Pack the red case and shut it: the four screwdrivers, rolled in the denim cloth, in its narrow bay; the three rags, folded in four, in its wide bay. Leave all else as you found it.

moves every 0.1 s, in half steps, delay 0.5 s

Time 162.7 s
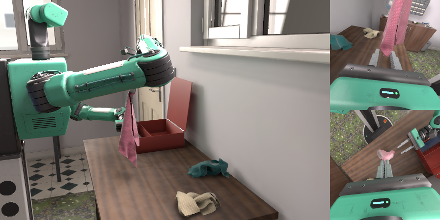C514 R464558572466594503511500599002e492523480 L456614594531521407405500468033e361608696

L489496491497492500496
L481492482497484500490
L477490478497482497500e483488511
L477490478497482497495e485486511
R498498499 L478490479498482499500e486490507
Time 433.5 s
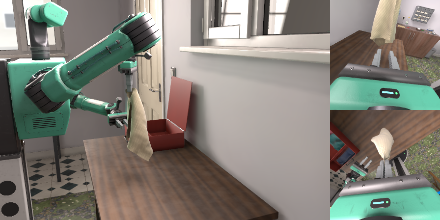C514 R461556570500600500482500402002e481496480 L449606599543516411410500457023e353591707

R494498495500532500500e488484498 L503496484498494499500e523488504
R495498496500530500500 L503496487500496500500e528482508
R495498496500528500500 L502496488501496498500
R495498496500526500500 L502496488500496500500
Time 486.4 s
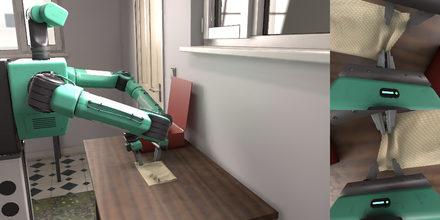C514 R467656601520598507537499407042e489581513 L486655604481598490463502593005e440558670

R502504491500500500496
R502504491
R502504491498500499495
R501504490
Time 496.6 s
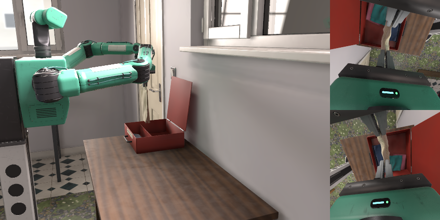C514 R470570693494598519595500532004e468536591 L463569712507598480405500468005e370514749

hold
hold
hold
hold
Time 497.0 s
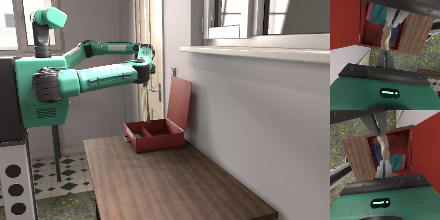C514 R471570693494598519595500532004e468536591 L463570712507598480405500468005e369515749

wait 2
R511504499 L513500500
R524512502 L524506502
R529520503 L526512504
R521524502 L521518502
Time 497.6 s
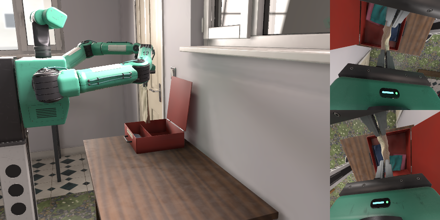C514 R471570692494598519595500532004e468536591 L463570712507598480405500468005e370515749

R508530499 L510524501
R500538497 L500534497
R497546495 L495544496e507512501
R497552495 L497552495
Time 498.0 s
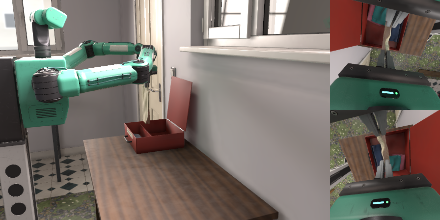C514 R474572693494598519595500532004e468537592 L466571712506598480405500468005e372515749

R497550495 L497550495
R497544495 L497546497
R497538495e500518497 L495540496
R494534495 L494534495
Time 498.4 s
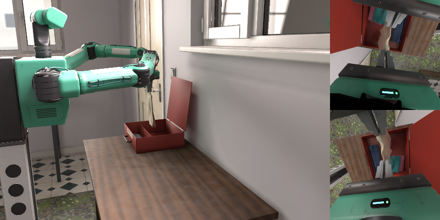C514 R476580694494598520595500532004e468541592 L469578713507598480405500468005e375517749

R494528495 L494528495
R495524496 L495524496
R497514497502500501500 L497512497
hold
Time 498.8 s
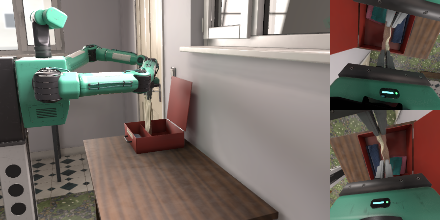C514 R476591693494598519595500532004e469548591 L468589713507598480405500468005e375521749

hold
hold
hold
L498498499
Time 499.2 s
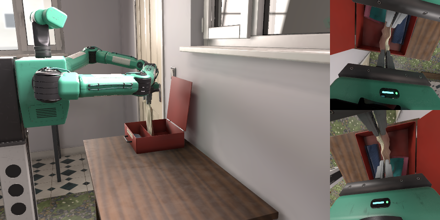C514 R475598693494598520595500532004e469551590 L467596712507598480405500468005e376524750

hold
R498496496
hold
hold
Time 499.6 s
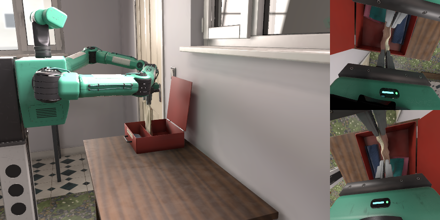C514 R475598693493598520595500532004e469552590 L467596712507598480405500468005e376524750

hold
hold
hold
hold
hold
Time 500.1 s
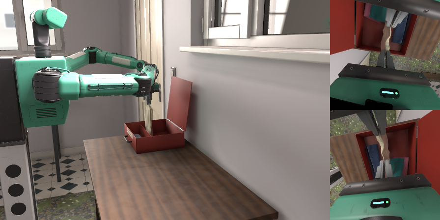C514 R475598693493598520595500532004e469552590 L467596712507598480405500468005e376524750

hold
hold
R506504500500500497500 L507504501501498498500
R514510502502500494500 L516510503502498494500
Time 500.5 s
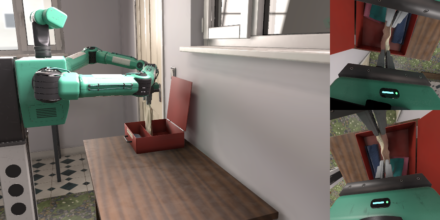C514 R475598693493598520595500532004e469552590 L467596712507598480405500468005e376524750

R522512505502500491500 L522512505503500490500e511504496
R527510505503500490500 L526508506505500488500e512500495
R530508507506500487500 L532506509505500488500
R536508507504500485500 L535508508506500487500
R536512510506500484500 L536512510506500484500
R538516511507500482500 L538516511506498481500
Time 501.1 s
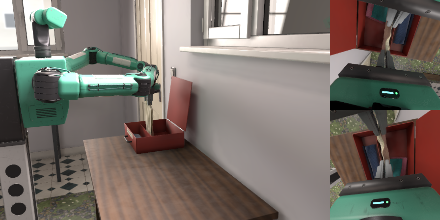C514 R478600694496598521595497532004e469552590 L470598713510598481405503468005e376525750

R539522509506500481500 L539520512506498481500
R539524509506500481500e494506510 L538524511507500482500e518512494
R538528511507500482500e494508510 L536528510507500482500e518514494
R535530508507500482500 L536528510506500481500e517520496
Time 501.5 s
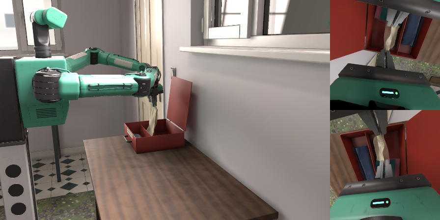C514 R485602696505597524594487532004e469552591 L477600715519597485406513468005e379526749

R532534509506500481500 L533532510506500481500e517522496
R530534507506500481500 L531536510507500482500
R526536506507500482500 L525538508507498482500
R520538504506500484500 L520538504506498484500
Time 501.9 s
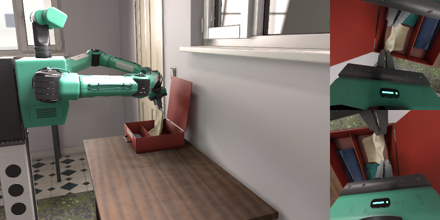C514 R494608699519594528591473531004e468554592 L486606719532594489409527469005e381528749

R514538502504500485500 L514538502504500485500
R512536502505500488500 L512536502505500488500
R510538501503500490500 L509538502505500488500
R508536499503500490500 L507536501503500490500e512518495
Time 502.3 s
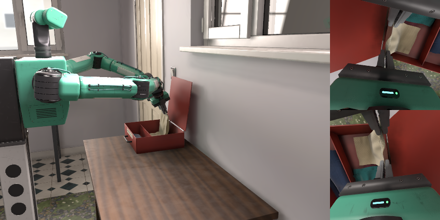C514 R502616702531589532586459529004e467557593 L494614721544589493413540471004e384532748

R504536498504500493500 L504536501504500493500
R501532498504500493500 L503530500504500493500
R500516497 L500518497
hold
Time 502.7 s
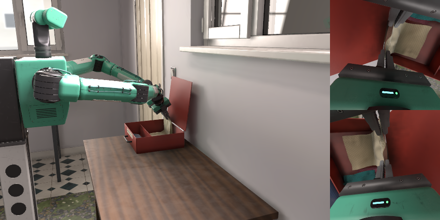C514 R505625703540585535582450528004e466562593 L498623722553585496418550472004e386537748

L497496497501500498500
hold
hold
R500498497
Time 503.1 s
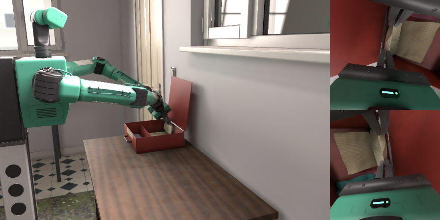C514 R507633704545581537579444527004e464567594 L499631723558582497421555473004e387541747

hold
hold
hold
hold
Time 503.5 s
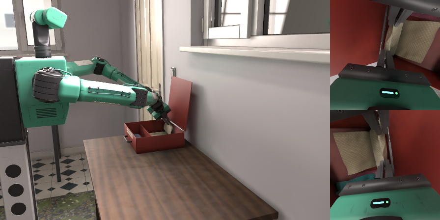C514 R506633704545581537579444527004e464567594 L499631723558581498421556474004e387542747

R491486495499500504500 L494484495499500504500
R485474493497500510500 L488472492497500510500
R482466490494500513500 L481466492496500515500
R478464489496500515500e504476501 L475464489494500516500
R471458488494500519500e504476501 L471458488493500518500
R463454485492500522500 L465456486493500520500
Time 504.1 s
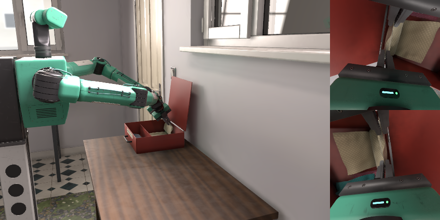C514 R507633704545581537579444527004e464567594 L499631723558581498421556474004e387542747

R457454482492500522500 L457452482493500523500
R455452483492500522500 L455452483492500525500e496474499
R453452484493500523500 L455452483492500522500
R456454484492500522500 L455452483493500520500
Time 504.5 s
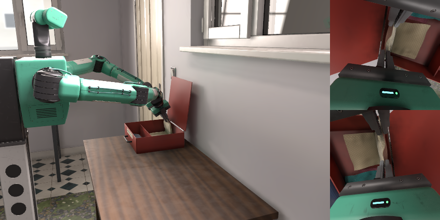C514 R503627702537586535584453528004e466563593 L495625722550586495416547472004e386538748

R459458484493500520500 L459456484493500520500
R460462485493500518500 L462462483494500519500
R469468484494500513500 L468468486496500515500
R473472488497500510500 L473472488497500510500
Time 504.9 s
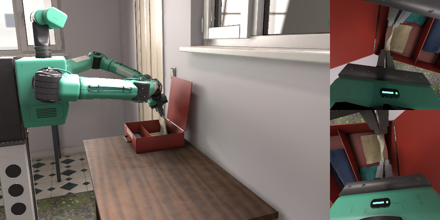C514 R494617699522593529590469531004e468558591 L487615719535593490410530469004e382532749

R478476489498500509500 L478476492498500509500e500486497
R481480492499500507500 L482482493498500509500
R490488494499500504500 L490488494
hold
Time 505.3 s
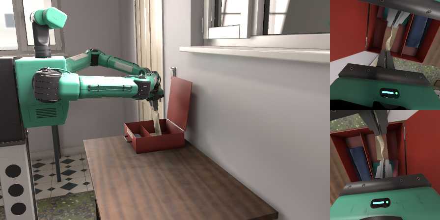C514 R485608696507597524594485532004e468555591 L477606716521597485407515468004e379528749

hold
hold
hold
hold
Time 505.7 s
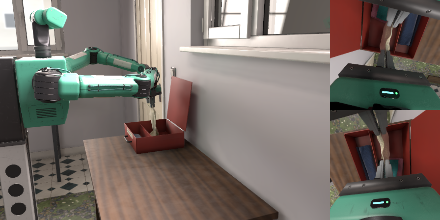C514 R480603695501597522594492532004e469554590 L473601714514598483406508468004e378525749

hold
hold
hold
hold
R490492494499500504500e498494506 L487490494499500504500
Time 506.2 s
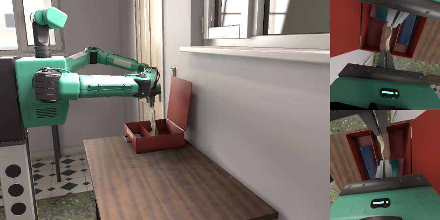C514 R480602695500598522594493532004e469554590 L472600714513598483406507468004e378525749

R481484492498500509500e499488504 L478484489496500507500
R479484490496500507500e497494503 L473484488496500507500
R479488490498500506500 L473488488498500506500
R482492493499500504500 L477490491499500504500
R487496494499500504500 L481494492499500504500
R492496494
L495498496
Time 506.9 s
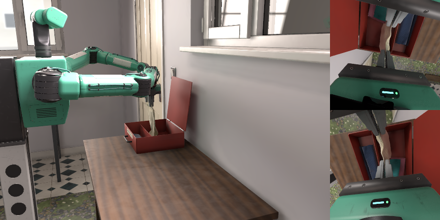C514 R478601694497598521595496532004e469552590 L470599713511598481406504467004e377524750

R498498496
hold
hold
hold
